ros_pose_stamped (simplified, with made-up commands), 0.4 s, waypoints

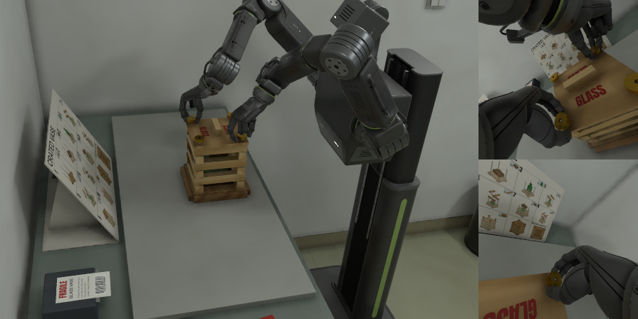R 525 -103 1053, 0 0 -100, 71 -70 0, 19, tips 13 22 104, 20 55 105, 5 53 105, -9 35 47, -18 35 43. L 403 20 1055, 0 0 -100, -97 -25 0, 32, tips 12 -17 104, 20 -61 106, 5 -62 105, -8 -33 55, -18 -33 50. Base. Camera 770 1274 1788, -24 -82 -53, -97 25 5
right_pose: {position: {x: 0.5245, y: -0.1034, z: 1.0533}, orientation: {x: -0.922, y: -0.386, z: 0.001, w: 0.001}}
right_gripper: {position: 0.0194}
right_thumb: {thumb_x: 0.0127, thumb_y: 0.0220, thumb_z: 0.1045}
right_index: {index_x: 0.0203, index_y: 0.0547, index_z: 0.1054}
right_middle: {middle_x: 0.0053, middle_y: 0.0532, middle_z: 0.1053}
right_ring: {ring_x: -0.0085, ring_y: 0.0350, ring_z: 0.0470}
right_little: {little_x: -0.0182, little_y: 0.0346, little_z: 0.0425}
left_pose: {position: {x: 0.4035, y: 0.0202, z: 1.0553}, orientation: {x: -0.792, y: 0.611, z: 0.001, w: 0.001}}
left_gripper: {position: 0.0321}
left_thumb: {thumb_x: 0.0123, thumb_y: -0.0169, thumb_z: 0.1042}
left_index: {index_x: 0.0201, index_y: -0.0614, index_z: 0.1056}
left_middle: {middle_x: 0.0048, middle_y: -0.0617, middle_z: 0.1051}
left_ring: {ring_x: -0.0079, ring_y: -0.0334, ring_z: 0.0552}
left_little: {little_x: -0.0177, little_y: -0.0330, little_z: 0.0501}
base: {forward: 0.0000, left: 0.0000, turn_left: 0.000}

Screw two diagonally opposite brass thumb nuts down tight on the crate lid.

right_pose: {position: {x: 0.5261, y: -0.1024, z: 1.0552}, orientation: {x: -0.901, y: -0.434, z: 0.001, w: 0.002}}
right_gripper: {position: 0.0216}
right_thumb: {thumb_x: 0.0125, thumb_y: 0.0205, thumb_z: 0.1045}
right_index: {index_x: 0.0203, index_y: 0.0565, index_z: 0.1056}
right_middle: {middle_x: 0.0053, middle_y: 0.0549, middle_z: 0.1054}
right_ring: {ring_x: -0.0084, ring_y: 0.0344, ring_z: 0.0470}
right_little: {little_x: -0.0179, little_y: 0.0347, little_z: 0.0424}
left_pose: {position: {x: 0.4045, y: 0.0201, z: 1.0551}, orientation: {x: -0.786, y: 0.618, z: -0.001, w: 0.000}}
left_gripper: {position: 0.0199}
left_thumb: {thumb_x: 0.0124, thumb_y: -0.0228, thumb_z: 0.1042}
left_index: {index_x: 0.0201, index_y: -0.0526, index_z: 0.1047}
left_middle: {middle_x: 0.0048, middle_y: -0.0551, middle_z: 0.1051}
left_ring: {ring_x: -0.0079, ring_y: -0.0335, ring_z: 0.0547}
left_little: {little_x: -0.0173, little_y: -0.0334, little_z: 0.0493}
base: {forward: 0.0001, left: 0.0001, turn_left: 0.000}
